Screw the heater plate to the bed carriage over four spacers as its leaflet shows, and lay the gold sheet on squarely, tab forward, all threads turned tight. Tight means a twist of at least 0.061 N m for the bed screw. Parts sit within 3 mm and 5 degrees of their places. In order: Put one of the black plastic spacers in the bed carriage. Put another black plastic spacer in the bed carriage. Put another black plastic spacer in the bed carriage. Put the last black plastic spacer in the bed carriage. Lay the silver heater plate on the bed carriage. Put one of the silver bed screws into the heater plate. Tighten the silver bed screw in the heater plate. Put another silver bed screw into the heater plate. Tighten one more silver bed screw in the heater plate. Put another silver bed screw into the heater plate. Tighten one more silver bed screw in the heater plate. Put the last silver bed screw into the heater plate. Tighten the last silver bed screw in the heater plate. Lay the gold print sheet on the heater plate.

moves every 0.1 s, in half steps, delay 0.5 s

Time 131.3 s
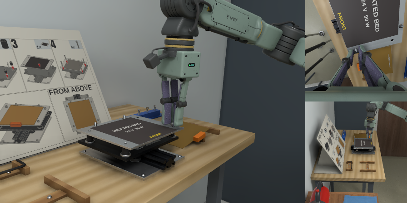C512 R514540415500600500418500557013e590498460

R495500497500376500500
R497498497500380500500e492508498
R497500495500394500487e499490496
R498502500500476500500
R503500503500566500500e515464495
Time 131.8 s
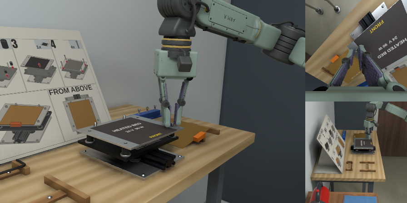C512 R512540415500600500408500460013e589498460

R505498505500612500500
R505498503500620500500
R505498503500624500500e511476496
R506498501500624500500e506490499
R506498499500624500500e504498501
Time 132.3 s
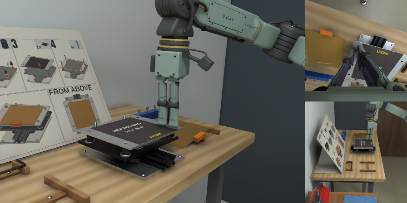C512 R512540415500600500449500414008e589494459

R506498499500620500500e502500500
R507498497500624500500e504492499
R505498495500624500500e502500500
R503498495500620500500e500496498
R503498495500624500500e498506502
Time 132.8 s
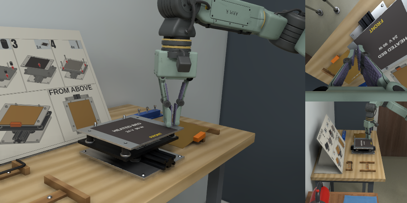C512 R513540416500600500400500506007e592489458

R501498494500624500500e498500500
R499498494500622500500e496504499
R499498494500622500500e497496497
R497498495500624500500e494504499
R497498495502620500500e495498497
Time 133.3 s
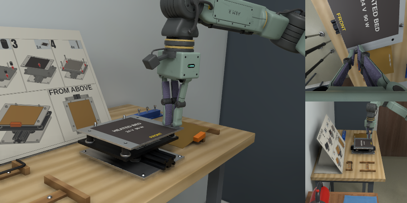C512 R514540415500600500462500593007e593489459

R495498497502624500500e492506498
R495498497500622500500
R494498499500606502510e496504499
R500498500500524500506e492528509
R504498501500432500500
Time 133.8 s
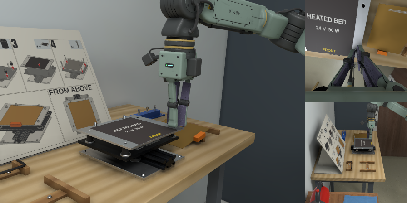C512 R514540413500600500567500574007e591489458

R506502501500388500500
R505502503500378500500
R505500505500378500500
R503500505500378500500e502506502
R501500504500380498500
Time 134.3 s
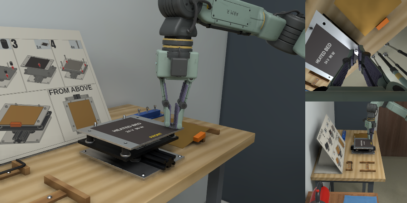C512 R513540413500600500598500520013e590493459

R501500506500378498500e502492498
R499502506500378500500
R499500506500376500500e502504502
R497500503500378500500e500494498
R495500505500378500500
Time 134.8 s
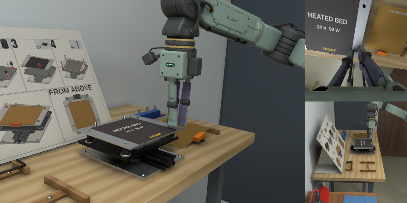C512 R514540414500600500526500597013e589498460

R495500505500378500500e498496498
R493500503500378500500e498496498
R494498501500378500500
R494500499500378500500e495498497
R494502499500378498500
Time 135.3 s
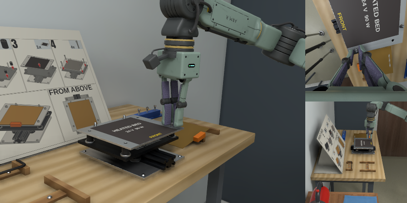C512 R514540415500600500424500565013e589498460

R497500497500376498500e495500497
R497500495500376500500e497492495
R497500495500384500500
R498498498500426500500
R498500498
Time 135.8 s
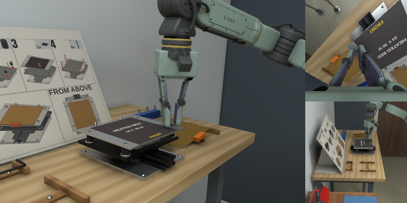C512 R512540415500600500408500461013e588498460

R498500500500496500500
hold
R500500500
R502500500500508500487
R502502502500550500500
